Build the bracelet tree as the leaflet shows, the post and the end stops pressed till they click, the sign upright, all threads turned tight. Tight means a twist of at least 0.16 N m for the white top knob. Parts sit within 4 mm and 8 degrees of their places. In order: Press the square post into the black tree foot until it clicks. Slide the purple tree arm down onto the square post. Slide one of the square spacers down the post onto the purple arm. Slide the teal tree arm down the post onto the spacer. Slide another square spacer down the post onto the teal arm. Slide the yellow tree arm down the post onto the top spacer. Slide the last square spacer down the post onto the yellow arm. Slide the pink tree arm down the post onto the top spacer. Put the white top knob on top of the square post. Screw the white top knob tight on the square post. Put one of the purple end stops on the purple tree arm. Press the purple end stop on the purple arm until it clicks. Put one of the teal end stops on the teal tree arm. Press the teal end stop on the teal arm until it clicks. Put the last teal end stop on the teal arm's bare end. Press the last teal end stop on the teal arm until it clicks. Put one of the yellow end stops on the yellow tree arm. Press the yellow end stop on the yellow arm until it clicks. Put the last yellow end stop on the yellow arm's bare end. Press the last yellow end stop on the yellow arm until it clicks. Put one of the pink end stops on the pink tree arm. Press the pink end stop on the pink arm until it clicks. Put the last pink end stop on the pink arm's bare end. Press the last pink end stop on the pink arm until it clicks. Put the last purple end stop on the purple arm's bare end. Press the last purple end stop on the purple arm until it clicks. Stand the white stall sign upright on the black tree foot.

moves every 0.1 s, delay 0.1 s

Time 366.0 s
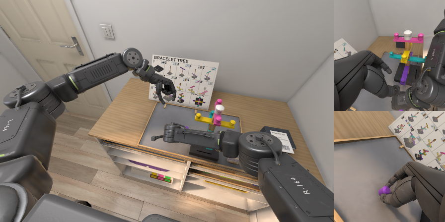C547 R501655349500600500498500600008t512523604i513551605m505537555r492534550l482533545e561580289 L501588350522587455410500457019t513482605i513439605m505463562r492466555l482467550e414558313

R500499498m500501498r500501498l500501498
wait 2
R500494500
R501487499501498500500
R504475490503493500500t502511498r500501499l500501500
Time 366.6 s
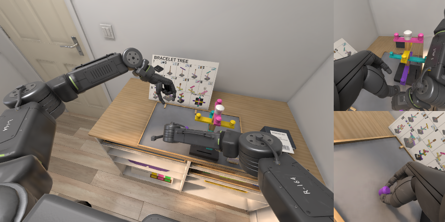C547 R501654349500600500497500600008t512523604i513551605m505538553r492535548l482534543e561579289 L501588350522587455410500457019t513482605i513439605m505463562r492466555l482467550e414558313

R508467477506486500500
R514467461509478499500
R519471449511472498500e559481489
R523476442512469498500e561481483
